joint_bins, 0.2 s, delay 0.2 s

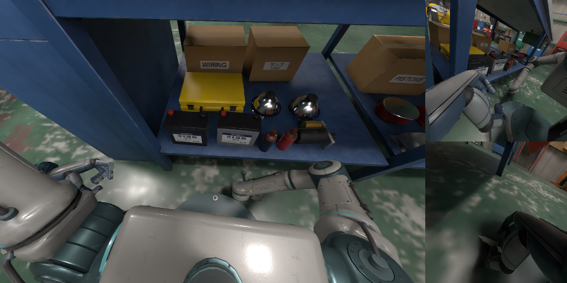R joints 59 31 49 98 4 104 -14, 327 -216 15, 26 -2 -97, -6 -100 0, 10, tips 17 27 104, 18 68 105, 6 36 87, -8 31 78, -18 32 70. L joints 153 22 -70 126 77 -115 -73, 184 333 444, -37 -75 -55, -89 45 -1, 8, tips 18 -29 104, 18 -67 105, 7 -36 86, -8 -32 78, -18 -32 70. Torso joints 240. Camera 117 8 880, 50 6 -86, 11 -99 0

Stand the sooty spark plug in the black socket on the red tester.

128 128 128 127 128 128 128 30 128 128 128 128 128 128 128 128 128 128 128 128 128 128 128 128 128 128 128 128 128 128 20 128 128 128 128 128 128 128 128 128 128 128 128 128 128 128 128
